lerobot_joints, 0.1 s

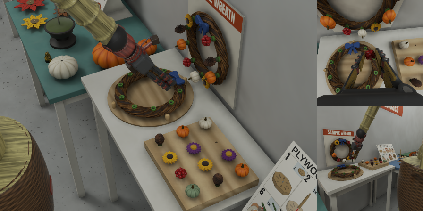R joints -29 4 57 86 79 -11 116, 624 275 106, 58 11 -81, 19 -98 0, 34. Torso joints 262. Base. Camera 399 -929 1151, 12 71 -69, 98 -19 -3
{"j1.pos": -29.4, "j2.pos": 4.2, "j3.pos": 56.8, "j4.pos": 86.0, "j5.pos": 79.4, "j6.pos": -11.1, "j7.pos": 115.9, "grip.pos": 26, "t1.pos": 262.1, "forward.pos": 0.0, "left.pos": 0.0, "turn_left.pos": 0.0}

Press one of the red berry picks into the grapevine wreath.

{"j1.pos": -29.5, "j2.pos": 5.4, "j3.pos": 55.6, "j4.pos": 85.9, "j5.pos": 80.0, "j6.pos": -11.2, "j7.pos": 115.3, "grip.pos": 0, "t1.pos": 262.1, "forward.pos": 0.0, "left.pos": 0.0, "turn_left.pos": 0.0}
